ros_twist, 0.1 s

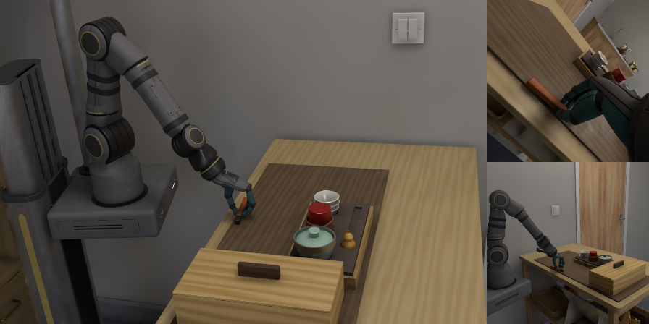R 391 -101 24, 0 0 -100, 99 -16 0, 10, tips 13 27 105, 18 50 105, 4 51 105. Base. Camera 576 -1406 767, -12 90 -42, 99 9 -8

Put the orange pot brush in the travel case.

twist: {linear: {x: 0.008, y: -0.001, z: 0.049}, angular: {x: 0.00, y: 0.00, z: 0.00}}
gripper: {position: 0.000}
thumb: {thumb_x: -0.002, thumb_y: -0.011, thumb_z: 0.009}
index: {index_x: 0.000, index_y: 0.000, index_z: 0.000}
middle: {middle_x: 0.000, middle_y: 0.000, middle_z: 0.000}
cmd_vel: {linear: {x: 0.000, y: 0.000}, angular: {z: 0.00}}
